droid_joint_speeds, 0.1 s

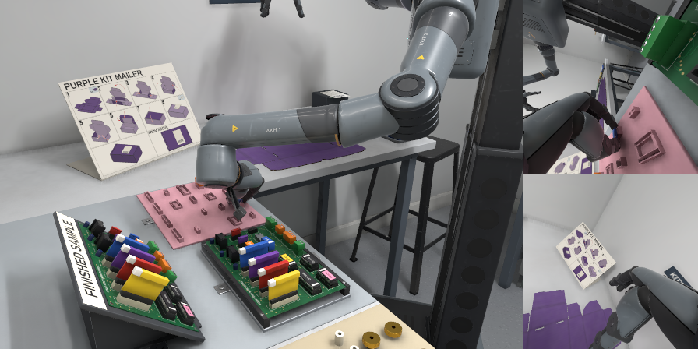R joints 49 74 -17 116 -110 93 -136, 507 -196 1239, 0 0 -100, 100 0 0, 96, tips 17 -13 122, 29 106 123, 6 107 125, -18 107 121. L joints 7 59 -14 80 119 -83 -142, 468 358 875, 44 -43 -79, 53 83 -16, 5, tips 16 -30 123, 25 -60 125, 6 -44 71, -13 -40 63. Torso joints 754. Base. Camera 159 1225 1342, 26 -88 -41, -96 -28 0

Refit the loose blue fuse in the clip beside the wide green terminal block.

[-0.01, 0.01, 0.01, 0.01, 0.01, 0.00, 0.00, 0.00, 0.000, 0.000, 0.000, 0.000, 0.000, 0.000, 0.000, 0.000, 0.000, 0.000, 0.000, 0.000, -0.03, 0.04, 0.03, 0.07, 0.02, 0.00, 0.04, 1.00, 0.000, 0.000, 0.000, 0.000, 0.000, 0.000, 0.000, 0.000, 0.000, 0.000, 0.000, 0.000, 0.000, 0.000, 0.000, 0.00]
